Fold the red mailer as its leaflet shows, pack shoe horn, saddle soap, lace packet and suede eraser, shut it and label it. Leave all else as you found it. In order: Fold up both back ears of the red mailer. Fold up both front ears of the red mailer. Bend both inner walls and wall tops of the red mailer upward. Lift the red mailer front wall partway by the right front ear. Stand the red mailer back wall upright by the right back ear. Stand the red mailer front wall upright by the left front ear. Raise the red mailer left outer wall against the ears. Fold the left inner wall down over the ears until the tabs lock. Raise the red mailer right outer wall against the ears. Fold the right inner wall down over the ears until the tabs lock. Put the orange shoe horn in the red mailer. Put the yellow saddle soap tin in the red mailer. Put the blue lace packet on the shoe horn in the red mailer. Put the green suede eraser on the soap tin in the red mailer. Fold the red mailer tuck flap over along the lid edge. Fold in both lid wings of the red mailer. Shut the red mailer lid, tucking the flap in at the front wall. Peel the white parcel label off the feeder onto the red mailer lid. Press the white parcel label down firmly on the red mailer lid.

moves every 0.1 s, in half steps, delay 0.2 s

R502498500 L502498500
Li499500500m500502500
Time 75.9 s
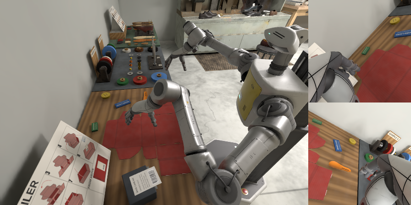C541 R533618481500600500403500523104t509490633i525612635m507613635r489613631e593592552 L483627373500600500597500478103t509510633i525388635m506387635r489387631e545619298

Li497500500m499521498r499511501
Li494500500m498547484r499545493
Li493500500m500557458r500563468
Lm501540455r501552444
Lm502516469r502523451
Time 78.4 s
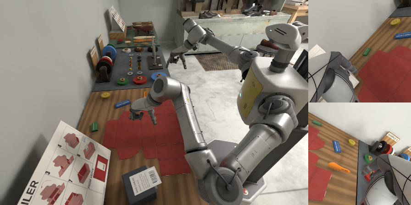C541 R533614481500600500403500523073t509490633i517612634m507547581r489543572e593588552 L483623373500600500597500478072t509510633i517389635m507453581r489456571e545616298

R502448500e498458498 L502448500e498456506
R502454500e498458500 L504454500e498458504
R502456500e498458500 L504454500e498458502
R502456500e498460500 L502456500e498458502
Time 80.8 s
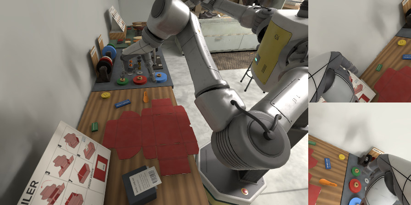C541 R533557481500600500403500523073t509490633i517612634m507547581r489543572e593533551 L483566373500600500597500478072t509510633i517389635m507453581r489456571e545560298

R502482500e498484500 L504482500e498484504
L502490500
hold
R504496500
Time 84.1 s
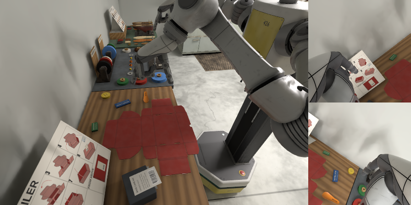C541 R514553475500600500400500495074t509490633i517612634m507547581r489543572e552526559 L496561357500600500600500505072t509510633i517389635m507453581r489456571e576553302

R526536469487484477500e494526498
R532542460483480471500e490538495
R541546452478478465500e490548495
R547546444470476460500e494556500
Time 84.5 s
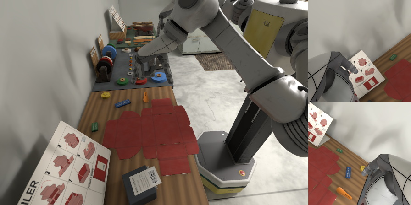C541 R519559469514599494402513484074t509490633i517612634m507547581r489543572e552529559 L496561357500600500600500505072t509510633i517389635m507453581r489456571e576553302

R551542439462476456500e494562496
R554532433454478452500e496570496
R550522430447482447500e500580496
R538508430439490445500e504588494
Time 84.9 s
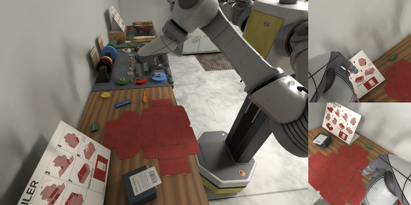C541 R529568456544587478414534463074t509490633i517612634m507547581r489543572e550540558 L496561357500600500600500505072t509510633i517389635m507453581r489456571e576553302

R519496433433500442500e512596497
R493490440429512438500e518602495
R461486450427526436500e526606495
R428478458431544434500e528598493
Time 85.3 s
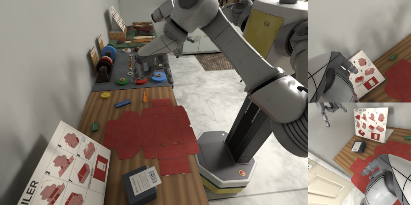C541 R537567440573547451432543441074t509490633i517612634m507547581r489543572e551556557 L496561357500600500600500505072t509510633i517389635m507453581r489456571e576553302

R410454465441558433500e522566497
R401432477452564429500e514534499
R398424491458564426500e508518500
R391436510458564420500e506512500
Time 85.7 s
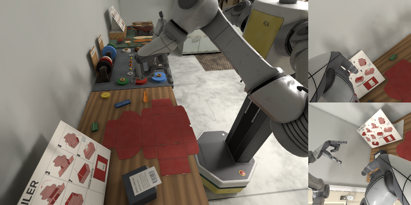C541 R520558430559486421433547442074t509490633i517612634m507547581r489543572e555573556 L496561357500600500600500505072t509510633i517389635m507453581r489456571e577553302

R384458528456564416500
R381482548456564414500
R385508562456564412500
R396536575456566412500
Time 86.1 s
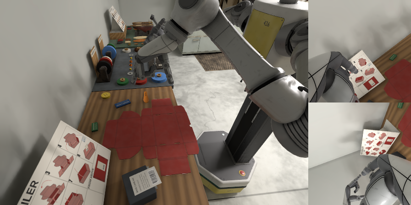C541 R494545433500443418443567453074t509490633i517612634m507547581r489543572e557576556 L496561357500600500600500505072t509510633i517389635m507453581r489456571e577553302

R412564584458566412500
R431586593460566416500
R453604598462568418500
R477616599466570422500
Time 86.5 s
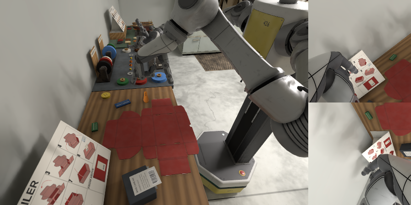C541 R470554451432444452469581451074t509490633i517612634m507547581r489543572e558576557 L496561357500600500600500505072t509510633i517389635m507453581r489456571e576553302

R497620598470570424500e499512490
R511620591472572426500e491510482
R524616581470576426500
R525616551462574426500
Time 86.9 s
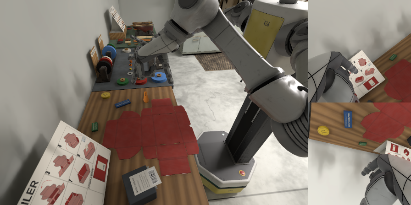C541 R464580473401486504487580442074t509490633i517612634m507547581r489543572e559580557 L496561357500600500600500505072t509510633i517389635m507453581r489456571e576553302

R508602498448562429500e476558421
R494586454437548437500e477568401
R494576430433538442500e485566399
R504568424437532447500e493556408
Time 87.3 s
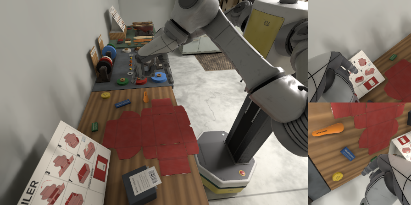C541 R467606481420543542493563423074t509490633i517612634m507547581r489543572e556587548 L496561357500600500600500505072t509510633i517389635m507453581r489456571e576553302

R514560425441526447500e496550414
R520550425447522449500e500542420
R524544427452520454500e504536428
R528536431458516458500e507530436
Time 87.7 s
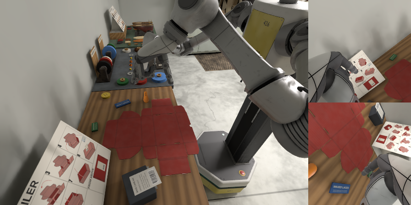C541 R469622464454585527492526404074t509490633i517612634m507547581r489543572e555600528 L496561357500600500600500505072t509510633i517389635m507453581r489456571e577553302

R527528439462514462500e507524444
R525520447468512468500e506518452
R522514457473508473500e506514460
R520510469481506479500
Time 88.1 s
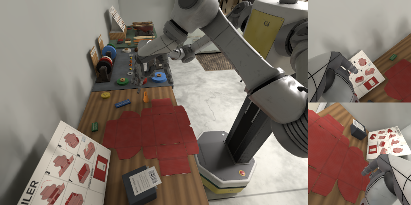C541 R476630448484599503484500401074t509490633i517612634m507547581r489543572e556607515 L496561357500600500600500505072t509510633i517389635m507453581r489456571e576553302

R513506481487504485500
R508502490
R504498498496500498500
hold
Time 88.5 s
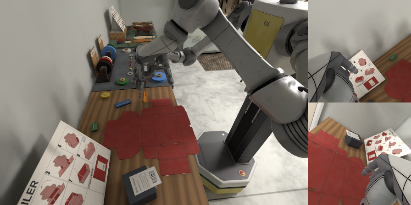C541 R479632441498600490479490403074t509490633i517612634m507547581r489543572e557610509 L496561357500600500600500505072t509510633i517389635m507453581r489456571e577553302

hold
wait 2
R504496504
hold
hold
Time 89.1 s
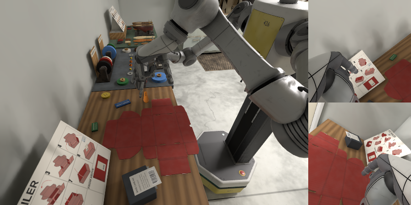C541 R480632441498599490479489403074t509490633i517612634m507547581r489543572e557610509 L496561357500600500600500505072t509510633i517389635m507453581r489456571e577553302

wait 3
L502500502500502500500
L498508502498508498500
L494520502498516494500e489524511
L490534501496524492500e485540517
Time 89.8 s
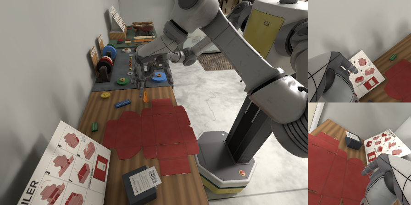C541 R480632441498599490479489403074t509490633i517612634m507547581r489543572e557610509 L496562357500600500600500505072t509510633i517389635m507453581r489456571e577553302

L486548501497534490500e485552521
L482560499497542490500e487562525
L480574497499548490500e488572529
L482588497500554492500e492580534
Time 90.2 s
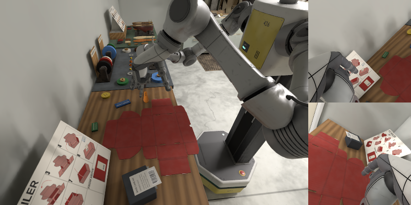C541 R480632441498599490479489403074t509490633i517612634m507547581r489543572e557610509 L494569357506600498599494488072t509510633i517389635m507453581r489456571e575560304

L482598497504558496500e496584538
L484606497506558500500e502586542
L488612497508556504500e506586544
L494616500510554508500e510584545
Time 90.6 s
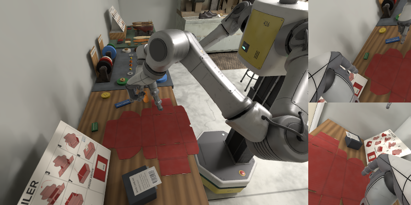C541 R480632441498599490479489403074t509490633i517612634m507547581r489543572e557610509 L490587356511599495587488451072t509510633i517389635m507453581r489456571e574576310

L500614500511550511500e514578545
L504608502513542513500e516568543
L506596504511534513500e516558539
L508584506509528512500e514548533
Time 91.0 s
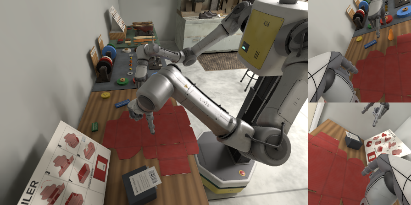C541 R480632441498599490479489403074t509490633i517612634m507547581r489543572e558610509 L487611355505600500562497421072t509510633i517389635m507453581r489456571e577593319

L508564506507522510500e511536527
L508542506506514508500e507522520
L506520504504506504500
L504504504
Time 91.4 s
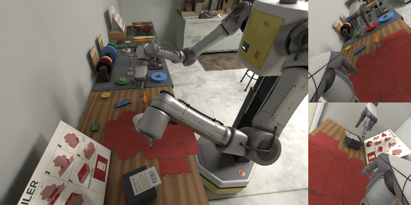C541 R480632441498599490479489403074t509490633i517612634m507547581r489543572e557610509 L488629356498600508543508410072t509510633i517389635m507453581r489456571e581604325

hold
L502498502
hold
hold
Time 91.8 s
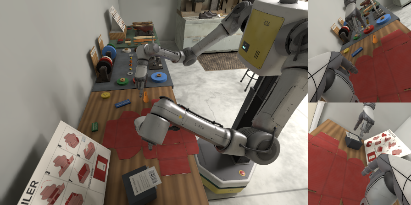C541 R480632441498599490479489403074t509490633i517612634m507547581r489543572e558610509 L488633356496599510541511409072t509510633i517389635m507453581r489456571e582606327

hold
L504494504
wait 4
R502542504t501504501i500493502 L502540502t501496501i500502501
R502582504t501507501i500489502 L502582502t501493501i499505501
